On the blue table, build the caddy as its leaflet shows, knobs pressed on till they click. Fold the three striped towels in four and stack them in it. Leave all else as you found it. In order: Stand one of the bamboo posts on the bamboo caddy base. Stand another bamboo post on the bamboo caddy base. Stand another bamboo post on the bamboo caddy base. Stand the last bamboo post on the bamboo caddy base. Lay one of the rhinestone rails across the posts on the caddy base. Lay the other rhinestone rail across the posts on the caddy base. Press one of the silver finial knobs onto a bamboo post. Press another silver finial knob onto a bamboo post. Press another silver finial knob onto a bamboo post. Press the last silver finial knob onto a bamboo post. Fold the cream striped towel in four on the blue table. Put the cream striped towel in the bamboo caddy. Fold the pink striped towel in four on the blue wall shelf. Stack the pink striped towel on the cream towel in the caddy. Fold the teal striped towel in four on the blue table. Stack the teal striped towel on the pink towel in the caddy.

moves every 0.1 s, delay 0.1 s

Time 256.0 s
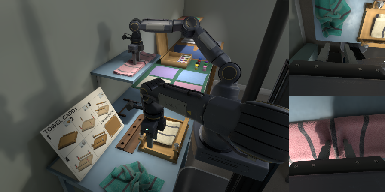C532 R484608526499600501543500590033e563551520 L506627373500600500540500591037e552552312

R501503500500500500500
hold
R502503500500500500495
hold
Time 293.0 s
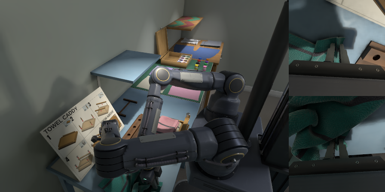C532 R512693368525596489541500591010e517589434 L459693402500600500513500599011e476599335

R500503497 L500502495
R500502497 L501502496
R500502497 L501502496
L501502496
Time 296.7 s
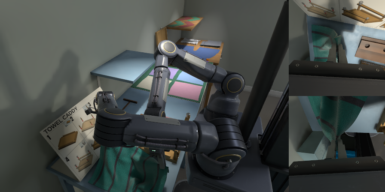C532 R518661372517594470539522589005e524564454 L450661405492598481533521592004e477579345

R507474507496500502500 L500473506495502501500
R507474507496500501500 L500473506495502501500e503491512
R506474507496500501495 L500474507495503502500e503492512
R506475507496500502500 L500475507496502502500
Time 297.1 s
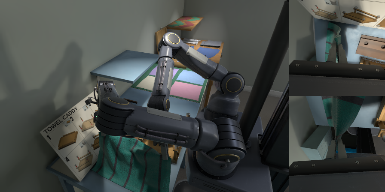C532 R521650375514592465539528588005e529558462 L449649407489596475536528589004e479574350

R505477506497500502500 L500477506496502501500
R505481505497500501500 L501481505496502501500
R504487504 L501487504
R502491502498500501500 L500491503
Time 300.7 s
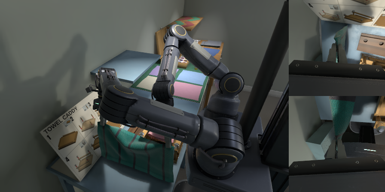C532 R523638378512590459538534586003e535552470 L449638411486594469538534586004e481569356

hold
hold
hold
hold
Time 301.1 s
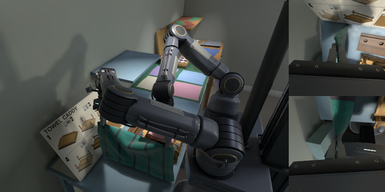C532 R523638378512590459538534586003e535552470 L449638411486594469538534586004e481569356

hold
hold
R503499499 L500499500
R504498498499499499500 L499498500
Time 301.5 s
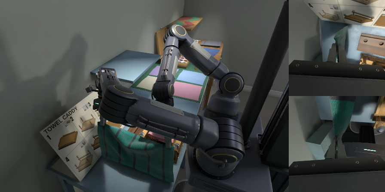C532 R523638378512590459538534586003e535552470 L449638411486594469538534586004e481569356

R506497496499499498500 L499497499
R507497495 L499497499
R508497495499499499500 L499497499
R506498497
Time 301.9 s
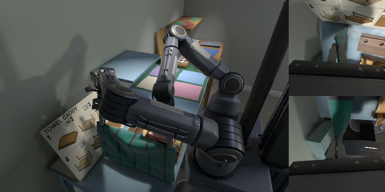C532 R525637377514590458538534586003e535552469 L448637411486594469538534586004e481569356

R504499498499500499500
R502499499 L501499500
hold
hold
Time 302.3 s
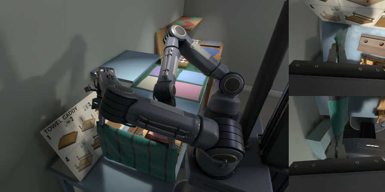C532 R527637376515589458538534586003e535552469 L448637410486594469538534586004e481568356

hold
hold
hold
hold
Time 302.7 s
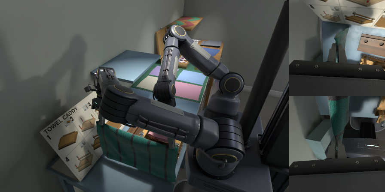C532 R526637376515589458538534586003e535552469 L447637410486594469538534586004e481568356

hold
hold
hold
hold
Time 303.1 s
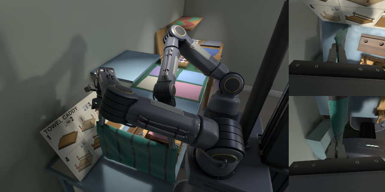C532 R526637376515589458538534586003e535552469 L447637410486594469538534586004e481568356

hold
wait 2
R500501498 L500501498
R499503496 L499503496
R498506493 L498506492
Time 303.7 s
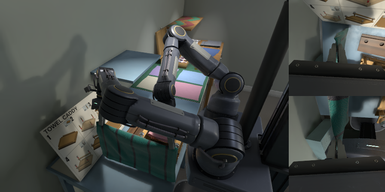C532 R526637375515589458538534586003e535552469 L447637410486594469538534586004e481569356

R497508490e490510492 L497507490
R496508488 L495507488e497507491
R495508487499500499500 L494508487
R495508485 L495509486
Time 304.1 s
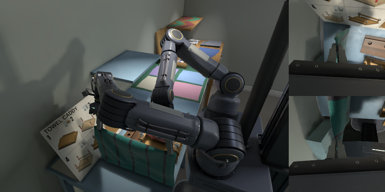C532 R524641371516589458538534586003e531555465 L445641405487594469538534586004e480570353

R494510484 L494509485
R494511484500499500500 L494510484
R494513484 L494513484
R494515485500500499500 L494515484501501500500
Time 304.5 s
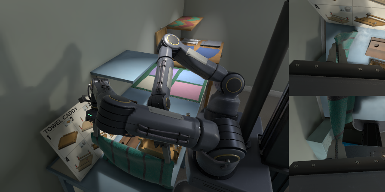C532 R521646364518589458537534586003e527559459 L442645399486594469538534586004e479571348

R494516485500500499500 L494516485
R495517485500500499500 L494516485501500500500
R495517486501500499500 L495516486502500499500e498511487
R495517487501500499500 L495517486502500499500e498512487
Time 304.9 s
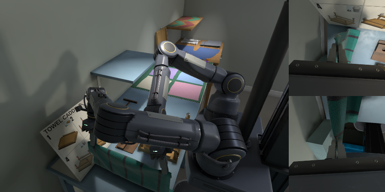C532 R519653357519589459538532587003e523565451 L439653392487595470538532587004e479574343

R495518487502500498500 L495518487502500499500e498513488
R496517489502500498500 L496517489502500500500
R497517489502499499500 L496517490502501499500
R497518489502499499500 L497517490503501499500
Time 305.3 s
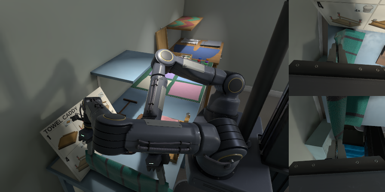C532 R516661352522590461539528588003e520572443 L437661387488596474538529588004e478579337

R497518490502500498500e495520484 L497517490504500499500
R497518491503500497500e496520486 L497518490504500499500
R497516492503500498500e497517484 L497517492503500498500
R498513494502500499500e498513487 L498513494502500499500
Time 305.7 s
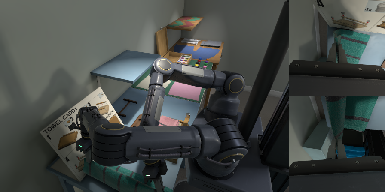C532 R514669347525590465539523589003e518580436 L435669382490597479539523589004e478583333

R499509497502500499500e499509491 L499508496502500500500
R501504499e499507495
Re500502499 L501500500
hold
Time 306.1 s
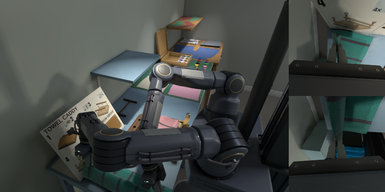C532 R514672346527591467539521590003e517584432 L434672381491598481539521590004e478586331

hold
hold
R502503501501499499500 L503502503502499499500
R503507502502498498500 L504506507503498498500
R504511503503497497500 L506511511504497498500
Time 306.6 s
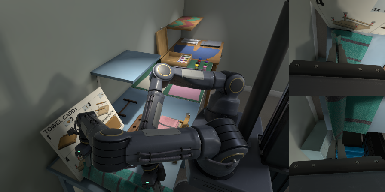C532 R514673346528591468538520590003e517584432 L435673381492598482538520590004e478586330

R505513505503497497500 L508513514506497499500
R506512507504497497500 L509513515507498498500
R507511509505498496500 L508512514507499498500
R508510512506499496500 L508511515507500497500e499514499
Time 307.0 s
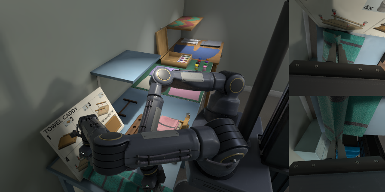C532 R515679348533591474535514593003e517588430 L437679387496599490535511593004e478590331

R509510514507500496500 L509509515507500497500e499514499
R509508513506500496500 L508507513506500497500e500512498
R507505510504500497500 L506505510505500498500e500511498
R504502506 Le500505499
